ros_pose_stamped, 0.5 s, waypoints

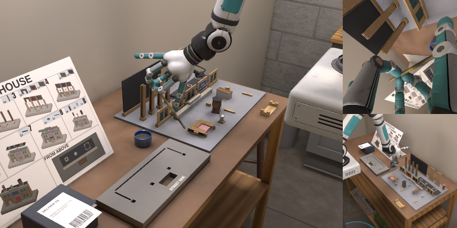R 612 47 162, 67 28 -68, -21 96 19, 3, tips 0 -8 132, 100 -32 140, 6 8 133, -6 8 133, -100 -33 140. Base. Camera -16 952 690, 45 -74 -49, -84 -54 4
pose: {position: {x: 0.6122, y: 0.0470, z: 0.1618}, orientation: {x: -0.064, y: 0.915, z: 0.128, w: 0.377}}
gripper: {position: 0.0027}
thumb: {thumb_x: 0.0000, thumb_y: -0.0078, thumb_z: 0.1321}
index: {index_x: 0.1000, index_y: -0.0325, index_z: 0.1400}
middle: {middle_x: 0.0062, middle_y: 0.0083, middle_z: 0.1330}
ring: {ring_x: -0.0061, ring_y: 0.0078, ring_z: 0.1327}
little: {little_x: -0.1000, little_y: -0.0325, little_z: 0.1400}
base: {forward: 0.0000, left: 0.0000, turn_left: 0.000}

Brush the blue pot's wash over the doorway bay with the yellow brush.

pose: {position: {x: 0.5668, y: -0.0026, z: 0.1419}, orientation: {x: -0.056, y: 0.925, z: 0.117, w: 0.358}}
gripper: {position: 0.0000}
thumb: {thumb_x: 0.0000, thumb_y: -0.0011, thumb_z: 0.1272}
index: {index_x: 0.0998, index_y: -0.0324, index_z: 0.1404}
middle: {middle_x: 0.0003, middle_y: 0.0031, middle_z: 0.1270}
ring: {ring_x: -0.0021, ring_y: 0.0036, ring_z: 0.1287}
little: {little_x: -0.0998, little_y: -0.0324, little_z: 0.1404}
base: {forward: -0.0002, left: 0.0004, turn_left: 0.000}
